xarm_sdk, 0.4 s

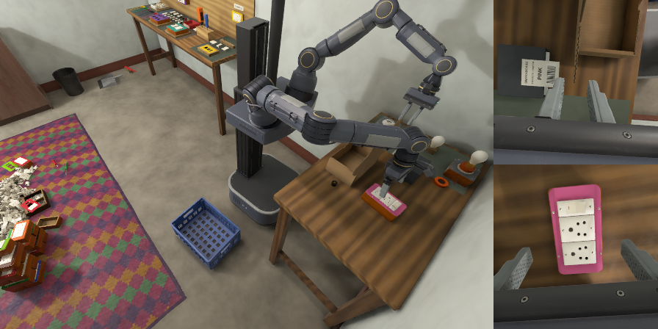R 668 -104 118, 17 -4 -98, -20 -98 0, 110. L 571 170 232, -4 -35 -94, -99 11 0, 28. Base. Camera 603 -866 856, -44 48 -76, 74 68 0
right.set_servo_cartesian([668.4, -104.1, 118.5, 179.9, -9.9, -11.4])
right.set_gripper_position(850)
left.set_servo_cartesian([571.2, 170.1, 231.9, -180.0, -20.3, -96.6])
left.set_gripper_position(215)
base.move(0.0, 0.0, 0.0)

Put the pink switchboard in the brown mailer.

right.set_servo_cartesian([676.2, -108.5, 59.2, 179.9, -9.9, -11.9])
right.set_gripper_position(765)
left.set_servo_cartesian([571.4, 169.9, 231.8, -180.1, -20.3, -96.5])
base.move(0.1, 0.0, 0.0)
